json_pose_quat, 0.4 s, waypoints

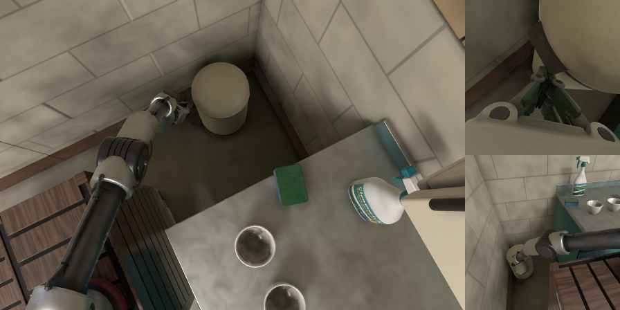R 688 466 324, 46 26 -85, 51 -86 1, 0. Camera 681 -1 1664, 6 14 -99, 89 -45 -1
{"arm": {"position": [0.688, 0.466, 0.324], "rotation": [0.066, -0.927, -0.255, -0.268], "gripper": 0.000}}

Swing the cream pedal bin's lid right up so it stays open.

{"arm": {"position": [0.694, 0.465, 0.370], "rotation": [0.058, -0.929, -0.235, -0.281]}}
